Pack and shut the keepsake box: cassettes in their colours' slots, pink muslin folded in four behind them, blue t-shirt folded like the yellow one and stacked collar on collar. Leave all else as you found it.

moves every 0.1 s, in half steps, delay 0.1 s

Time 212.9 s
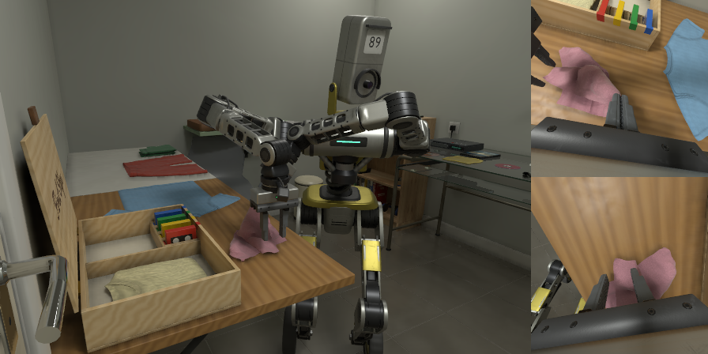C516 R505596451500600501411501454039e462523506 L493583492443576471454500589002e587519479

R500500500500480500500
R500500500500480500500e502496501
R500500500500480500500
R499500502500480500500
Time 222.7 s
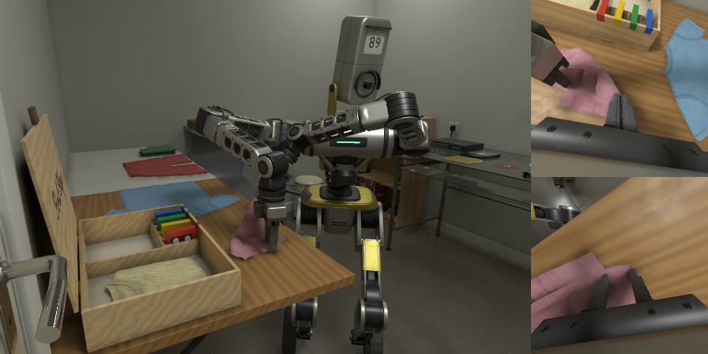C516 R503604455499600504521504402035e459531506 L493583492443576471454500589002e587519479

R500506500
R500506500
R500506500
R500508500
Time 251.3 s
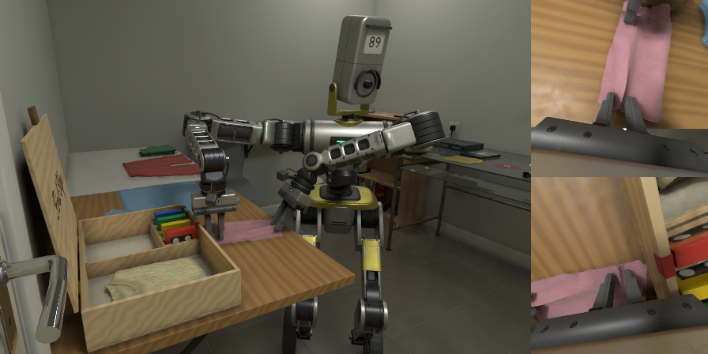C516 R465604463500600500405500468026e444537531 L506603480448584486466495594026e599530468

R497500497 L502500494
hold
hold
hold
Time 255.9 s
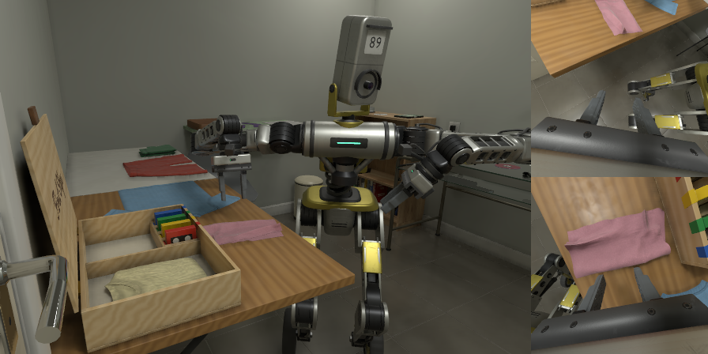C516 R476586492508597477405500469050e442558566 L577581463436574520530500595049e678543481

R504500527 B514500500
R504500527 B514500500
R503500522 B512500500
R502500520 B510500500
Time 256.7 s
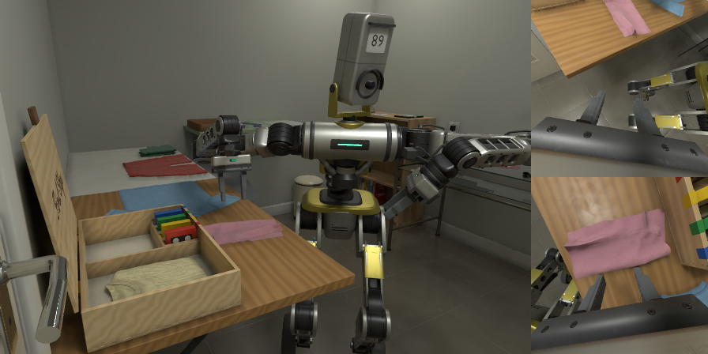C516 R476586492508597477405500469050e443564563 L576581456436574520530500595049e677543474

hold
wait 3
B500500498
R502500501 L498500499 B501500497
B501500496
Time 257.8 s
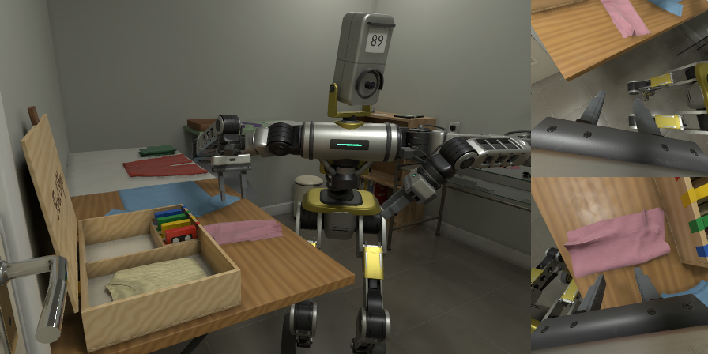C516 R476586493507597477405500469050e443563565 L574581455437574522533500595049e675543470

R506500496500498500500 L496500501 B502500491
R506502494500496500500 B502500491
R508500494500496500500 L497500501500502500500 B502500490
R506500494500496500500 B502500489
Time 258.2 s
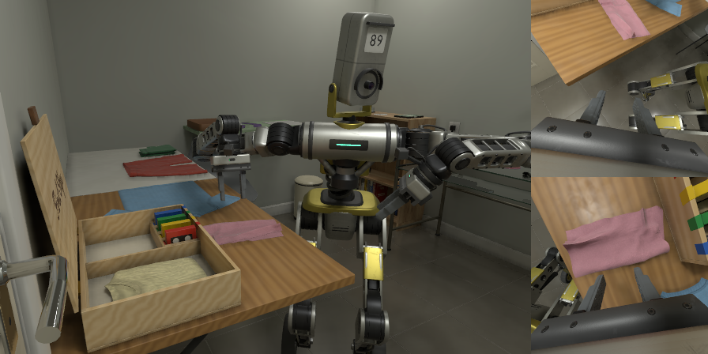C516 R476586494507597477405500470050e443561566 L571581454437574524535500594049e672543466

R507500492500496500500 L498500499 B503500488
R509500490500496500500 L498500499 B503500487
R509500490500496500500 L496500499 B503500486
R509500490500496500500 L496500501500502500500 B503500486
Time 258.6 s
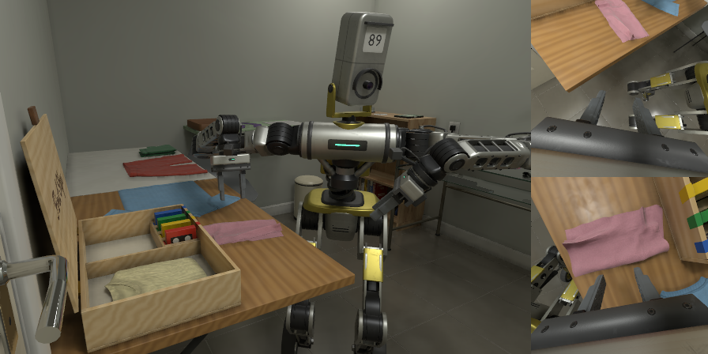C516 R475586494507597477404500470050e443559568 L566581453438574527540500592049e668543460

R512500489500494500500 B503500485
R513500487500494500500 B503500484
R513500487500494500500 L498500499 B504500483
R513500487501494498500 B504500482
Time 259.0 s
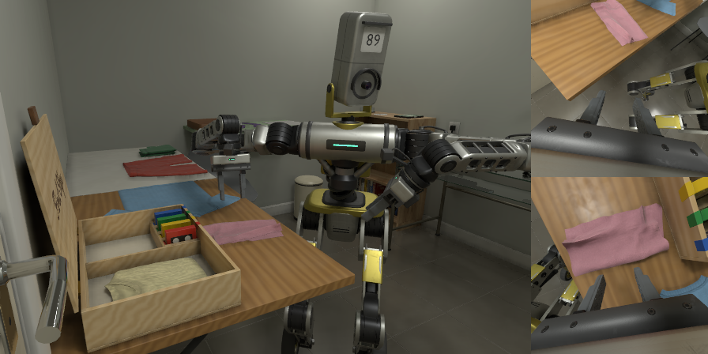C516 R475586495507597477404500471050e442555569 L561581452440574530545500589049e663543453

R513500485501494498500 L498500499 B504500482
R513500485500492500500 L497500501 B504500481
R513500485500492500500 L497500501500502500500 B504500480
R513500485500492500500 B504500480
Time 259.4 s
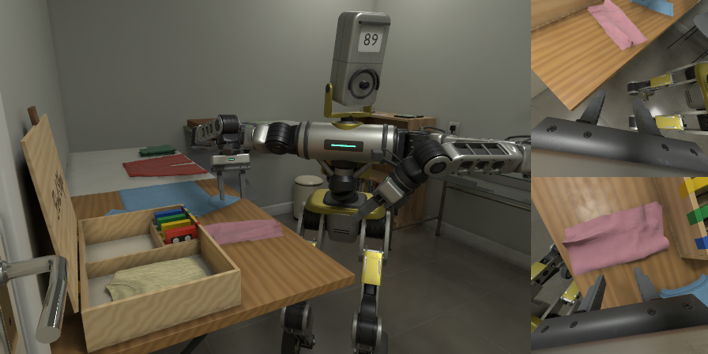C516 R475586495507597477404500471050e441551571 L555581451442574534550500587049e657543446

R516500484498492499500 B504500480
R516500482500492500500 L498500499 B504500479
R516500482500492500500 B505500478
R516500482500492500500 L497500501 B505499478
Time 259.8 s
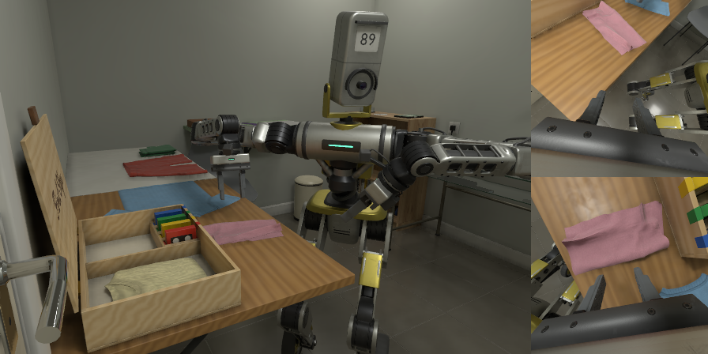C516 R475586496507597477404500472050e441547572 L548581450445574538556500583049e649543438

R516500482500492500500 L497500501 B505499477
R516500482500492500500 B505500477
R520500479498490499500 B505500477
R520500479500490500500 B505500477
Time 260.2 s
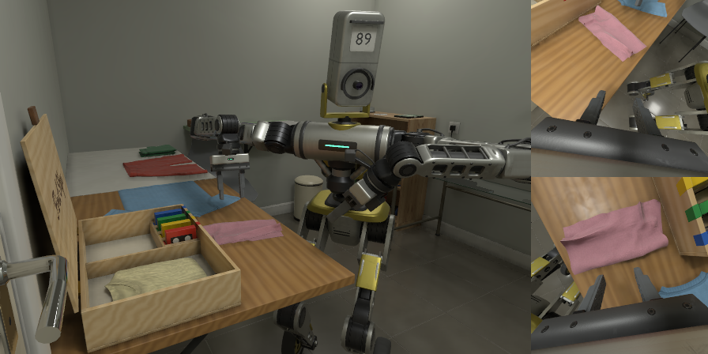C516 R475586496507597477404500472050e441542574 L541581450447574542562500579049e641543430

R517500480500490500500 B505500476
R518498478500490500500 L500500500500502500500 B505500476
R520498479500492500500e495472471 B505500475
R520500479500492500500e494474473 B505500475
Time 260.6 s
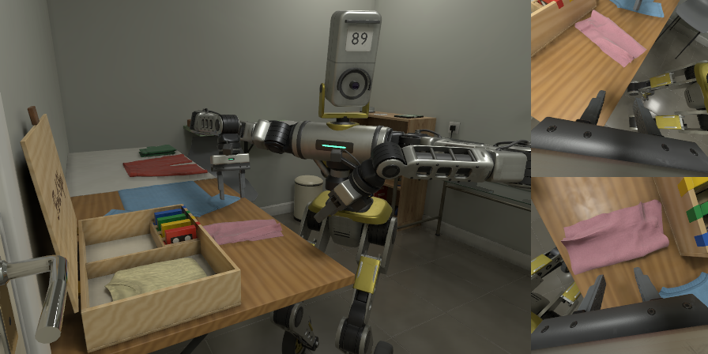C516 R475586496507597477404500472050e441537574 L534581450451574546568500573049e631543423

R518500478498490499500e497478472 B505500476
R520500479498490499500 L498500499 B505500476
R520500479500490500500 B505500475
R518500478500490500500 B505500475
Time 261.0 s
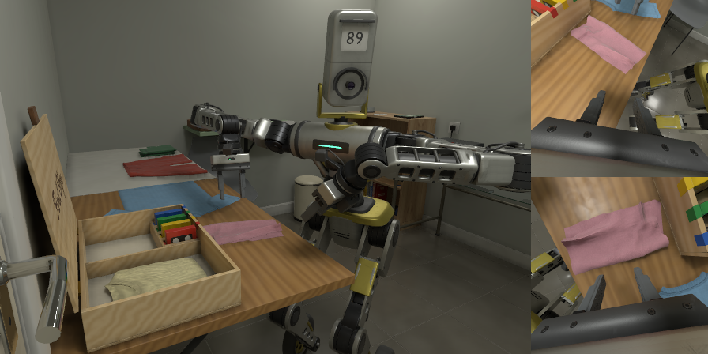C516 R475586497507597477404500472050e442532575 L525581451455574550574500567049e621543416

R518500478500490500500 B506500476
R520500479500490500500 B506500476
R520500477500490500500 L500500500 B505500475
R518500478500490500500 B505500475
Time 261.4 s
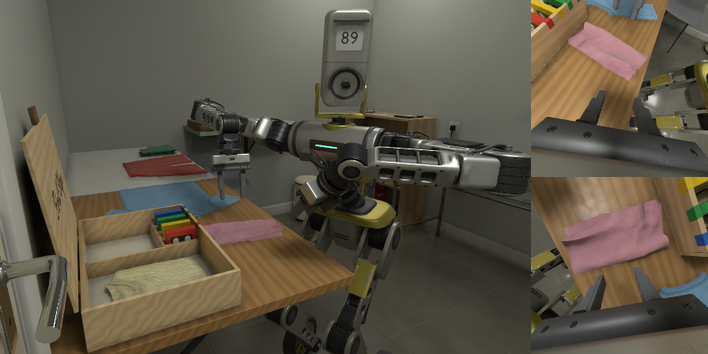C516 R475586496506597477404500472050e443528575 L518581452459574553578499562049e611543410

R517500480500490500500 B505500476
R518500478500490500500 B505499477
R520500479498490499500 B505499477
R520500479498490499500e501480471 B505500477
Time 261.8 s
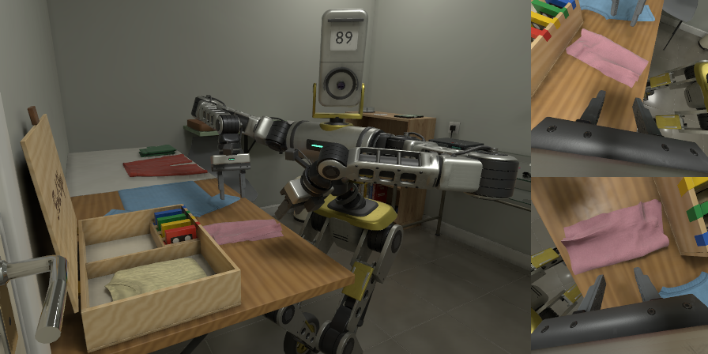C516 R475586496506597477404500472050e444526575 L511581454463574556583500556049e600543406

R518500478500492500500e500480468 L503500499 B505500477
R518498478500492500500 B505500478
R517500480500490500500 B504500478
R517500480500490500500 L500500500500498500500 B504500478
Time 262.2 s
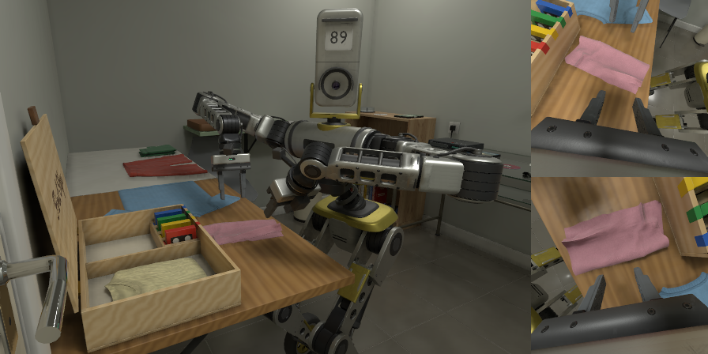C516 R475586496507597477404500472050e445522575 L505581456467574558587500550049e591543402

R517500480500492500500 B504500479
R517500480500492500500 L501500498 B505500480
R517500480500492500500 L503500499 B504500481
R514500482500492500500 L503500499 B504500481
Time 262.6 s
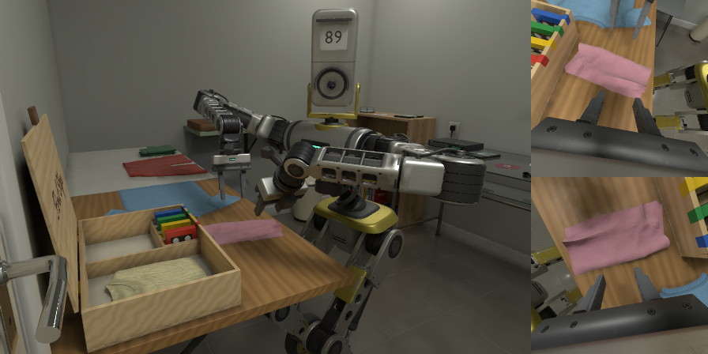C516 R476586496506597477404500472050e446520574 L499581458470574560589500545049e582543399

R514500483498492499500 B504500481
R514500483498492499500 B504500482
R514500483500492500500 L501500498 B504500483
R514500483500492500500 B503500484
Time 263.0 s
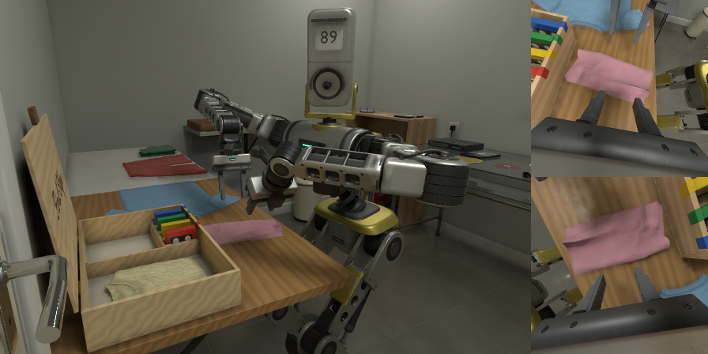C516 R476586495507597477404500471050e447520574 L494581461474574562592500539049e573543397

R511500485500494500500 L501500498500498500500 B503500485
R513500485500494500500e502490480 L503500499 B503500485
R511500485500494500500 B503500486
R511500487500494500500 B503500487
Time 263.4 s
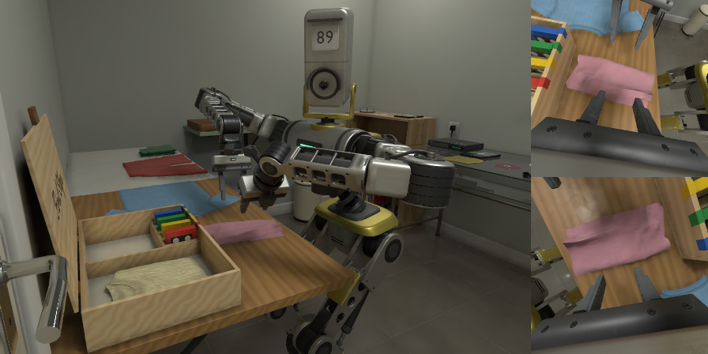C516 R476586495507597477404500471050e448518574 L490581463476574563593499536049e567543395

R510500489500494500500 L501500498 B503500488
R510500489500494500500 L501500498 B502500488
R510500489500496500500 L503500499500498500500 B502500489
R508500490500496500500 L503500499 B502500490
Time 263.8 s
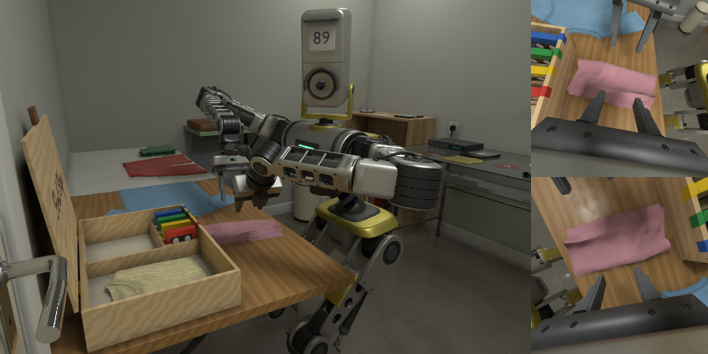C516 R476586495507597477405500470050e449518574 L488581464478574563594499533049e562543394

R506500489500496500500 L501500496 B502500492
R507500492501496498500 B502500493
R507500492500496500500 L503500499 B502500493
R504500493500496500500 L503500499500498500500 B501500494
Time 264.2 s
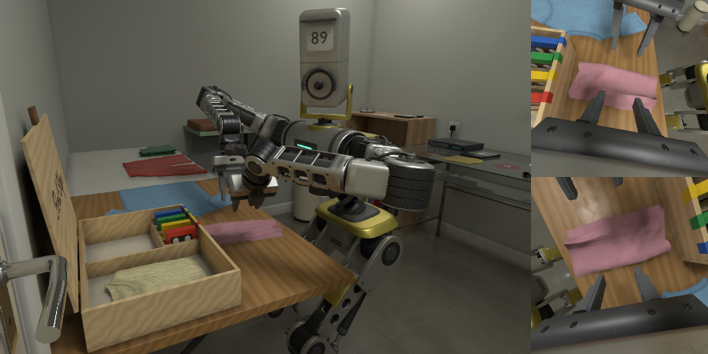C516 R476586494507597477405500470050e449518573 L486581465480574564595500531049e559543393

R504500495 B501500495
R506500496500498500500 L501500498 B501500496
R504500495 L501500496 B501500497
R502500494500498500500
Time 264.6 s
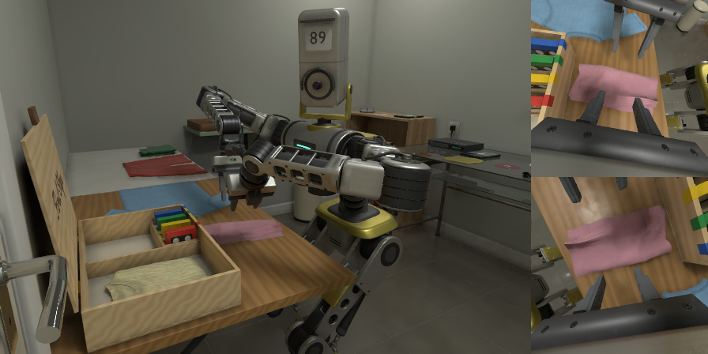C516 R476586494507597477405500469050e449518573 L485581465480574564595500531049e558543393

R501500496 L503500499500498500500
R501500498 L503500499
hold
hold
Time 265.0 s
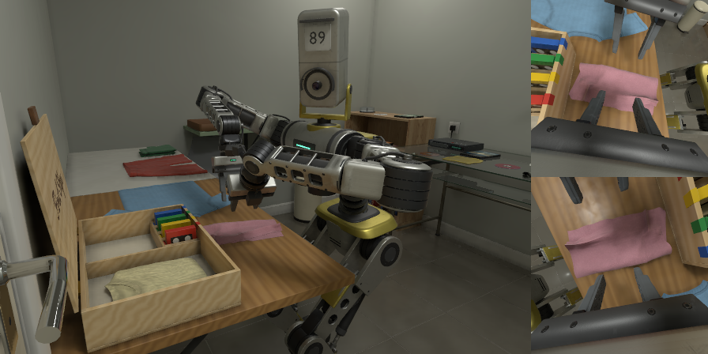C516 R477586493508597477405500469050e449518572 L485581465479574564595500531049e558543393

R506506500498500499500 L509506505
R516512501496498499496 L517514512500498500497
R525520502494496498500 L526522517500496500500
R531526502492496498494 L533528521500496500500
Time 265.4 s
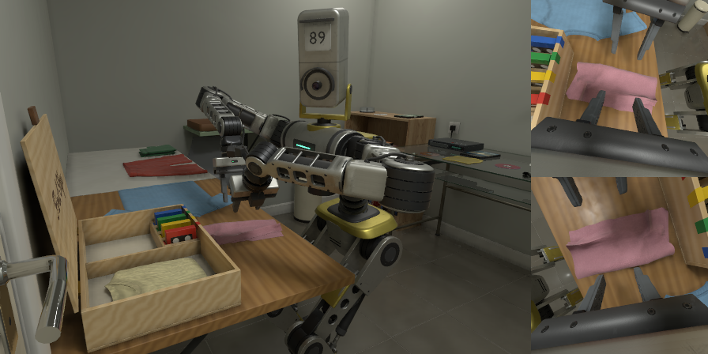C516 R479588493508597475405500468046e449519572 L488583467479574563595500532046e561544393

R534528500492496498500 L532534523500496500500
R534528500492496498497 L530536525500496500496
R532528500492496498500 L528536524500496500500
R534530500493496496500 L525536525500496500496
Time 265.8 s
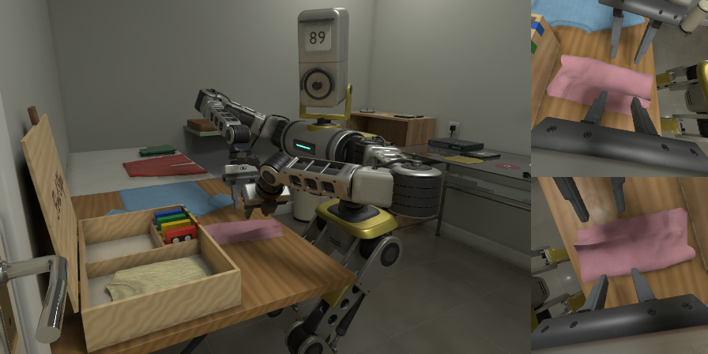C516 R487595493511595470407500465041e447521570 L495591473476574562593500536042e564547392

R533530502 L524540525
R530528504500500500496 L520540523
R523522501 L515532520
R516516501e500498481 L508524515
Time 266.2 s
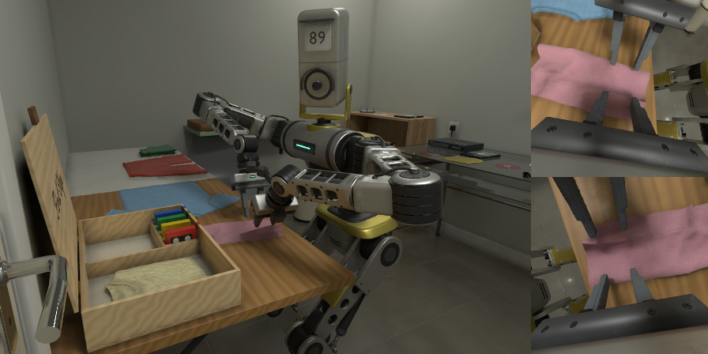C516 R493600493512594468407500464037e446523565 L499599477475574562593500537038e563550392

R508510501 L504512508
hold
hold
hold
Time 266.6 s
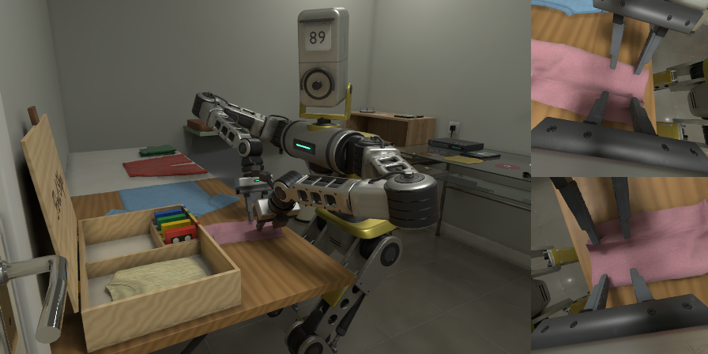C516 R495602494512594468407500464037e447523563 L500601479476574562593500537038e563550392

R500500500 L500502500
R500502500
R500504500 L499504502
L499504502
R499502502 L500504500
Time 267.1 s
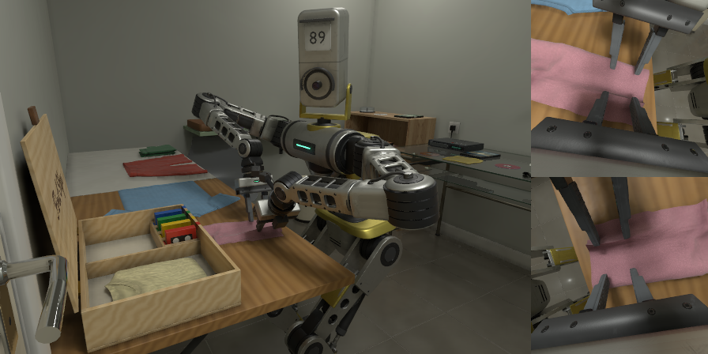C516 R495603494512594468407500464037e446523563 L500602479476574562593500537038e562551392

R499504502 L500504500
L500506500
R500502500
R500502500 L497504501
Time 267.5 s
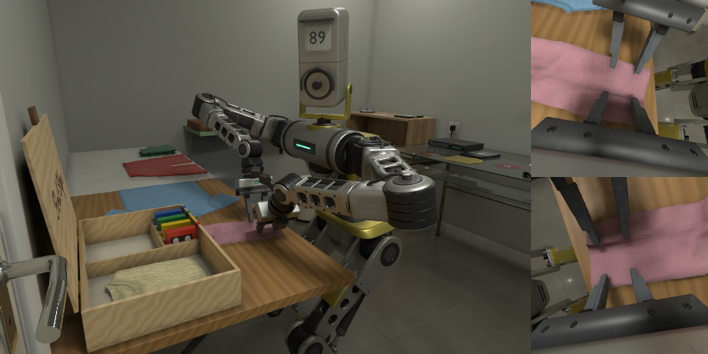C516 R495603494512594468407500464037e446524563 L500603479476574562593500537038e562551392

R500504500 L497506501500500500497
L499506502500500500509
R500502500 L501504503
R499502502
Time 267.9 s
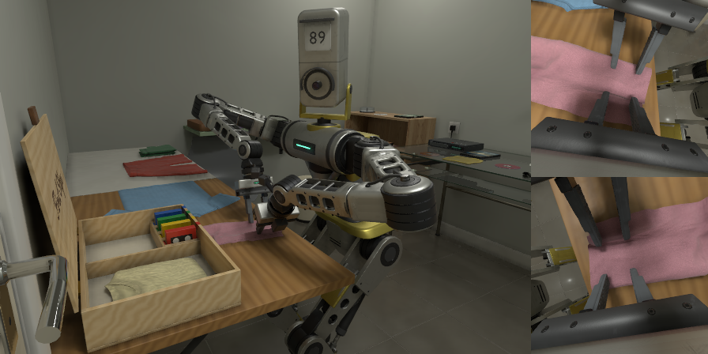C516 R495604494512594468407500464037e446524563 L500604479475574562593500537037e562552393

R499504502 L500504500
L501506498
hold
R500504500 L504506495
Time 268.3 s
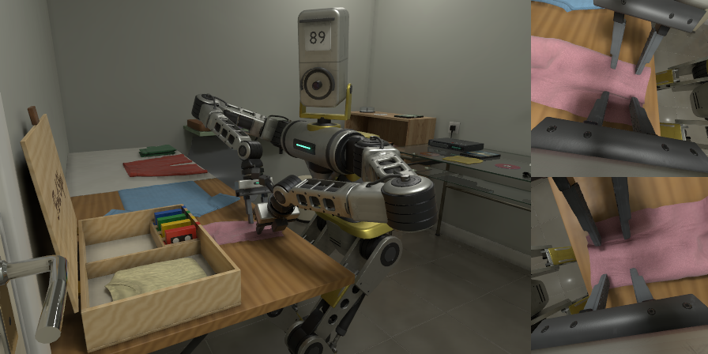C516 R495604494512594468407500464037e446524563 L500604479475574563593500537037e562552393

L506506489
L504506487
R498502499 L504508487
R498504499 L504508487
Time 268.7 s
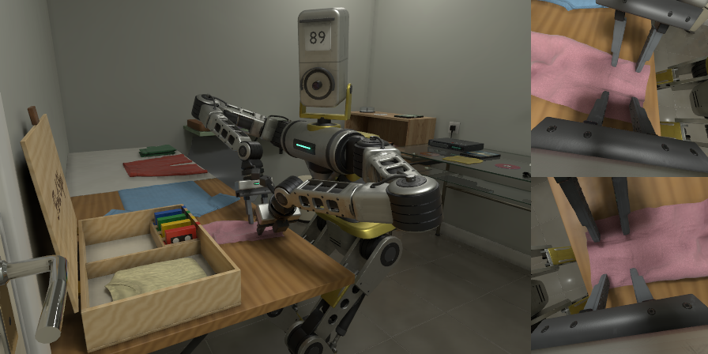C516 R495605494512594468407500464037e446525563 L501604477475574563593500537037e565552392

L505508485
L505508485
L505508485
L504510487
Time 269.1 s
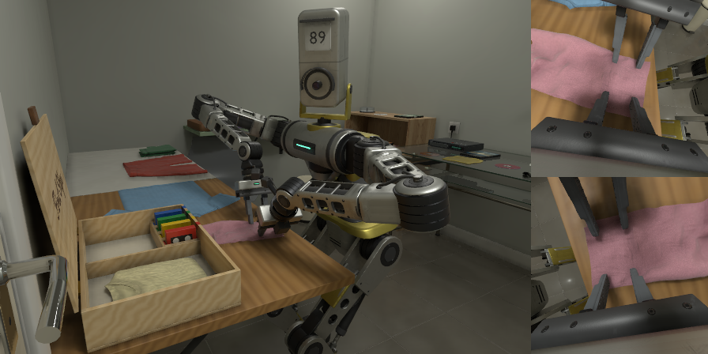C516 R495605494513594468407500464037e446525563 L501604475475573563593500537037e568552392

L504510489
R499504502 L504508489
hold
hold
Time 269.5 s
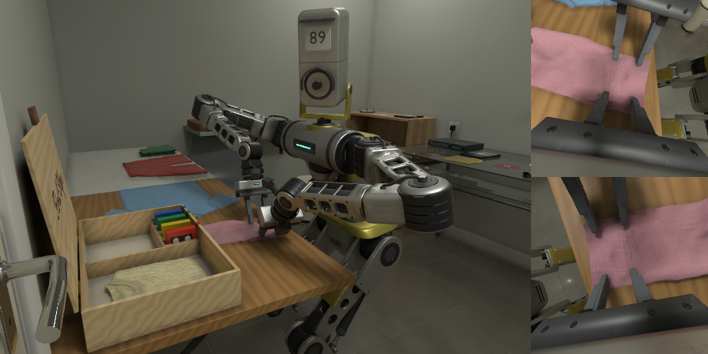C516 R495605494513594468407500464037e446525563 L502604474475573563593500537037e569552392

hold
R497494501 L502498494
R497484501500500500503 L502486492496500499503
R494476498500502500500 L497476495498502499500
R490474497502502501507 L491476495498502499507
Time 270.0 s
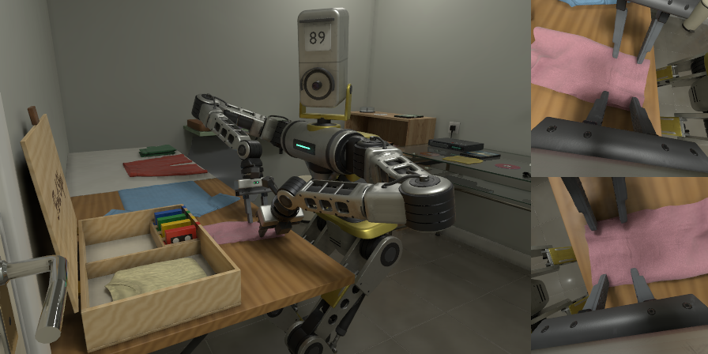C516 R494602494513594468407500464040e446523565 L502602473476574562593500536040e570551392

R485482493504504501500 L483484494500504500500
R480490491504506501508 L477490494500506500508
R472494489504506501500 L468494494500506500500
R465496486506506502507 L459498491498506499507
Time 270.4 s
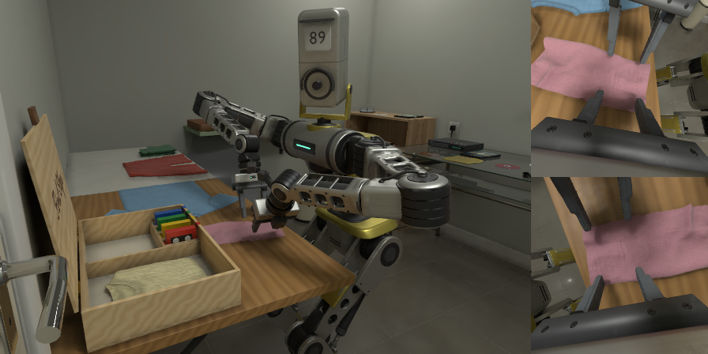C516 R490599493511595470406500467055e447522566 L498598472478575563594500533055e565550392

R458498482506506502500 L451500490498506499500
R454498481504504501504 L446498491500506500504
R461498485504504501500e501498496 L452500493500504500500
R470500488 L464500494
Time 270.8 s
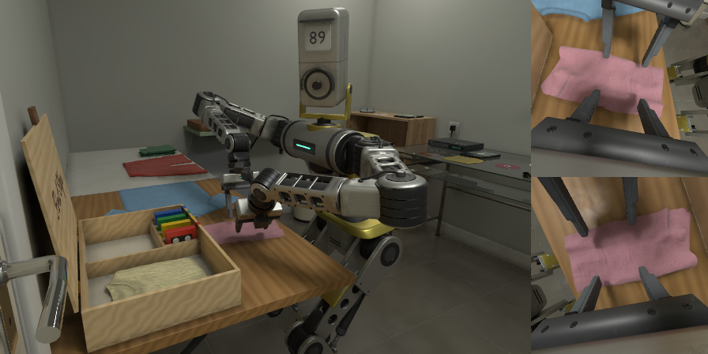C516 R480598489509596474404501471066e447522565 L486598470482575563596500528066e555551393

R484500492501502503500 L480500496500502500500
hold
L500500500
hold
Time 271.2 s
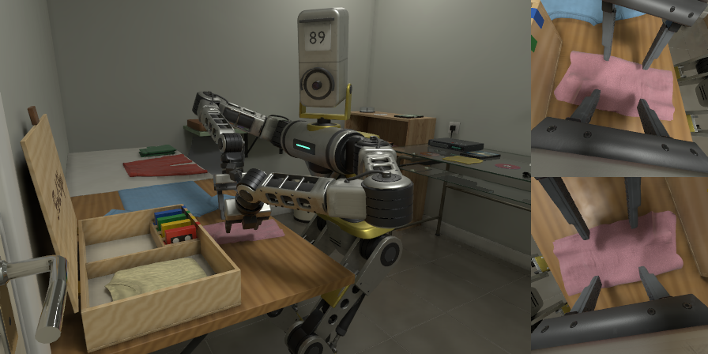C516 R478598488507596474404500472066e447522564 L483598469482575564596499527066e552551394

R500502500
R500506500 L500506500500498500500
R502512501498498499500 L500510500
R502516501 L499512502499498502500
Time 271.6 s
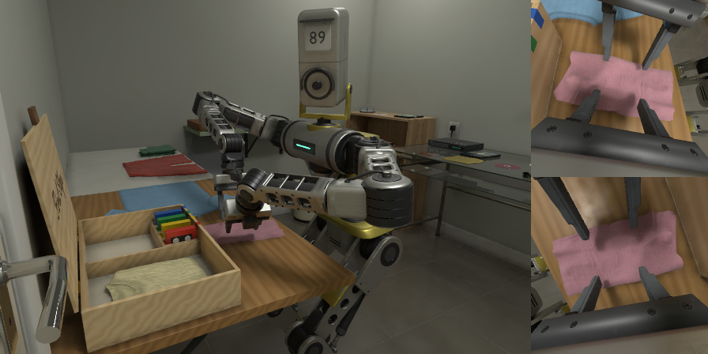C516 R478599488507596474404500472066e447523564 L483599469482575563596499528066e553551394

R499516502 L499512502501498503500
R499516502501498498500 L499512502502498501500
R500514500 L500512500500498500500
R500508500 L500508500500498500500
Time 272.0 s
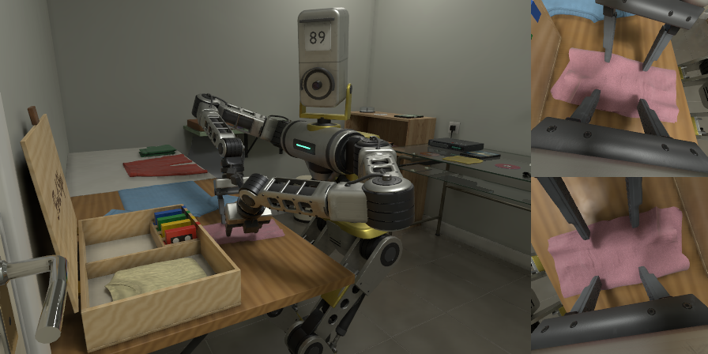C516 R478602488509596474404501470066e446525564 L483601470480575564596500530066e553552394

L500502500
hold
hold
R500502500 L500502500
R499504502 L499504502
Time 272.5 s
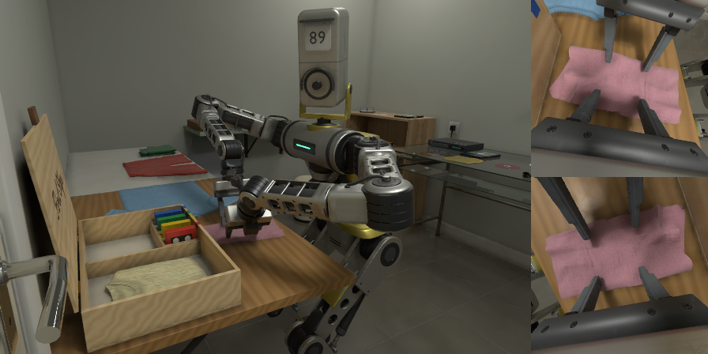C516 R478603488509596474404500470066e446525564 L483602470480575563595500530066e553553394

R499504502 L499504502
L500504500
R500504500 L500506500
L499508502
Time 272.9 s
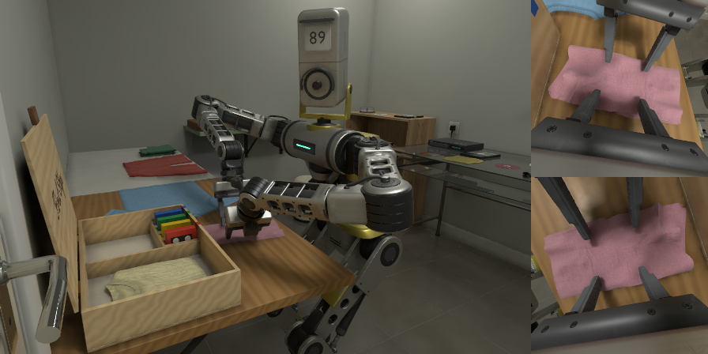C516 R478604488509596474404501470066e446526564 L483603470480575564595500530066e553553394

R500504500 L499508502
L499508502
R499504502 L500508500
L500510500
